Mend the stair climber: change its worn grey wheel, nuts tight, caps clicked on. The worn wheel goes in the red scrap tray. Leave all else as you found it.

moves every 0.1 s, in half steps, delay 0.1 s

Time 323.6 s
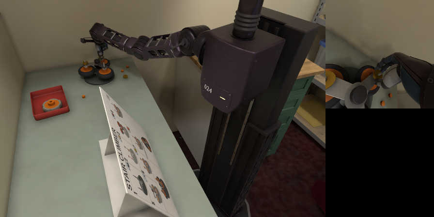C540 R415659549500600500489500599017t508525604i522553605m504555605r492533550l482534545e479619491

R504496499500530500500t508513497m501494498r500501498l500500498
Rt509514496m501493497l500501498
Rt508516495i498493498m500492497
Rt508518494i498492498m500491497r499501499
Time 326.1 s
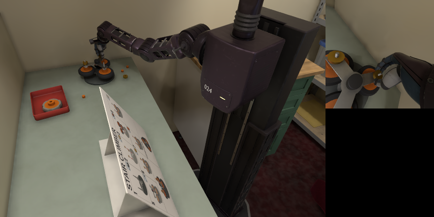C540 R415659549500600499453501588018t509524603i520554605m505557605r492534552l483533547e484622493

R503498497501572499500t508515495i498493498m500490496r500500498l500500498
R506496497500560500500t509520493i498492497m500488495r500500498
R503496497501534501500t510521493i498489497r500501498l500501498
Rm500490496
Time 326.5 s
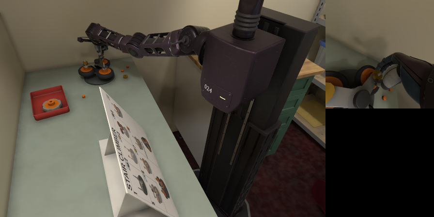C540 R415659549500600500504500600018t508524603i520554605m505556604r492533550l482533545e472613488

R503496497t511521492
hold
Rt513522492r499501499l500501499
Rt511519494i498491497m499492497
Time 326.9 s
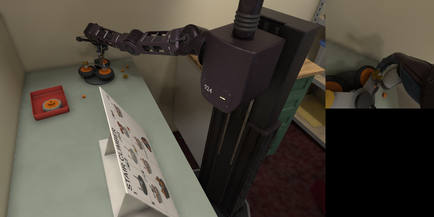C540 R415659549500600500509500600018t507524603i520554605m506555604r492534548l482534543e471611488

Rt505508498i499496499m500496499r500500499
Rt500499500i500501500m500501500r501499501l500499501
Rt500497500i500503500m500503500
R502498496500498500500t500496500i500505500m500504500
R500492494500478500500t503495500i500507500m500506500r500500503l501499502
R503484494499452501500t504496500i500505500m500503500l501498502e539558513
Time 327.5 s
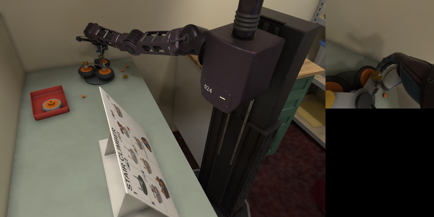C540 R415658549500600500508500600025t507520604i520557605m505558604r492534548l482534544e471610488

R507478499500438500500t504498501m500502501r500499503l500499504e549560515
R508478500500454500500r499500502
R503482497r499500502l500500502
R500482497500496500500t501500500l501500501
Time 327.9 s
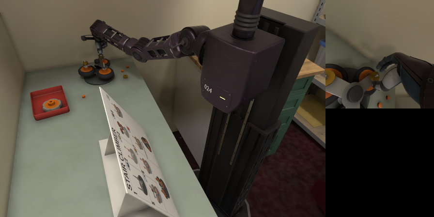C540 R415655549500600500475500597033t511517604i520562605m505562605r492533552l482532547e479621490

R500476497r500500502l501500501
R503480497l500500501
R503488497r500500502
hold
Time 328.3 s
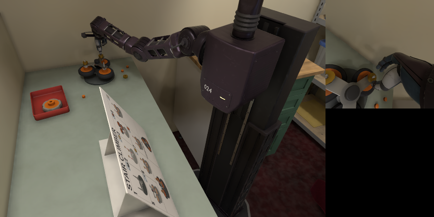C540 R415651549500600500473500596033t512517604i520562605m505562605r492534554l482532549e479620491

Rl500501501
hold
R502496496
R502486496e499484501
R501470499e499466501
